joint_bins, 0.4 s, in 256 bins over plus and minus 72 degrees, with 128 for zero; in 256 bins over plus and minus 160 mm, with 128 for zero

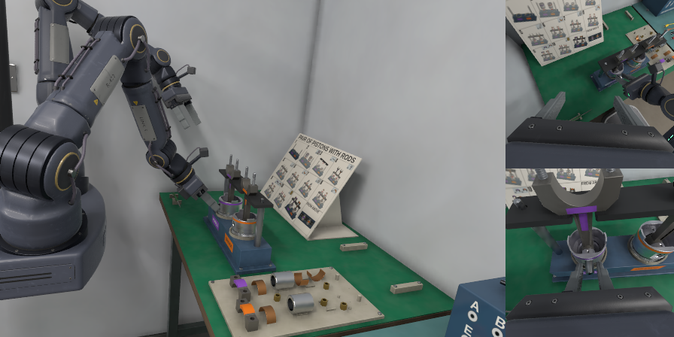R joints -61 65 -20 106 81 -29 143, 482 83 86, 71 -2 -70, -3 -100 1, 25. L joints 9 1 -7 110 13 43 -63, 451 285 297, 47 -33 -82, -57 -82 0, 92. Torso joints 551. Base. Camera 152 -910 484, 39 88 -25, 92 -38 10

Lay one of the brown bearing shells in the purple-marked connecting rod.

124 127 128 132 128 127 131 70 128 128 128 128 128 128 128 213 128 128 128 128
